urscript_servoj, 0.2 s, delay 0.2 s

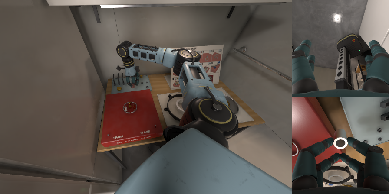R joints 90 62 -89 82 88 -99 84, 492 -407 970, -12 -7 -99, 44 -90 1, 22, tips 18 -19 130, 19 19 130, -19 6 127, -19 -7 127. L joints 76 142 -46 133 -61 109 -35, 156 459 1133, -5 7 -100, 83 -55 -8, 112, tips 19 66 131, 19 -66 131, -19 -66 131, -19 66 131. Torso joints 695. Base. Head -50 47. Camera 103 -61 1395, 44 -52 -74, -76 -64 0
servoj([1.5658, 1.0903, -1.5482, 1.4340, 1.5366, -1.7279, 1.4586]) # right
rq_move(205) # right
set_thumb([0.018, -0.019, 0.130]) # right
set_index([0.019, 0.019, 0.130]) # right
set_middle([-0.019, 0.006, 0.127]) # right
set_ring([-0.019, -0.007, 0.127]) # right
servoj([1.3329, 2.4748, -0.8093, 2.3199, -1.0681, 1.9074, -0.6025]) # left
rq_move(0) # left
set_thumb([0.019, 0.066, 0.131]) # left
set_index([0.019, -0.066, 0.131]) # left
set_middle([-0.019, -0.066, 0.131]) # left
set_ring([-0.019, 0.066, 0.131]) # left
set_torso([0.695])
set_base([0.000, 0.000, 0.0000])
set_head([-0.8702, 0.8266])

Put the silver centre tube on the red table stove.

servoj([1.6080, 1.1897, -1.4919, 1.9916, 1.5845, -1.8140, 1.2565]) # right
rq_move(239) # right
set_thumb([0.018, -0.008, 0.127]) # right
set_index([0.019, 0.003, 0.125]) # right
set_middle([-0.019, 0.002, 0.125]) # right
set_ring([-0.019, -0.004, 0.125]) # right
servoj([1.3320, 2.4735, -0.8086, 2.3195, -1.0682, 1.9067, -0.6014]) # left
set_base([0.000, 0.000, -0.0004])
